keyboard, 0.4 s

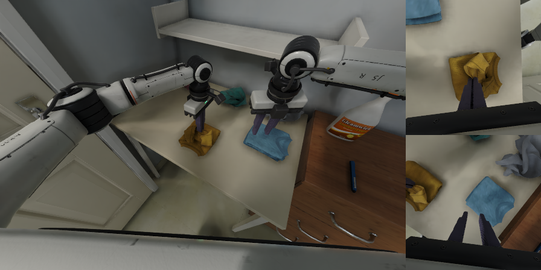R 209 371 316, 8 99 12, 100 -7 -4, 32. L -11 447 394, 0 100 0, -52 0 -85, 2. Base. Head 3 52. Camera 1308, 0 78 62, 100 0 0

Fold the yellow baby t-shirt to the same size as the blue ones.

L> a8 r20 s13 k2 e1 j2 x2
